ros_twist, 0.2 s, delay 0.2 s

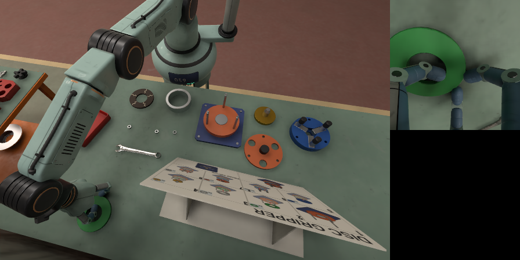R 609 -261 0, -8 0 -100, -99 -9 8, 28, tips 0 -24 131, 17 12 131, -16 13 131. Base. Camera 694 66 614, -48 -2 -88, 0 100 -2

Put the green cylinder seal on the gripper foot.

twist: {linear: {x: 0.002, y: -0.002, z: 0.027}, angular: {x: 0.00, y: 0.00, z: 0.00}}
gripper: {position: 0.011}
thumb: {thumb_x: 0.000, thumb_y: 0.000, thumb_z: 0.000}
index: {index_x: 0.003, index_y: -0.005, index_z: 0.002}
middle: {middle_x: -0.004, middle_y: -0.006, middle_z: 0.002}
cmd_vel: {linear: {x: 0.000, y: 0.000}, angular: {z: 0.00}}
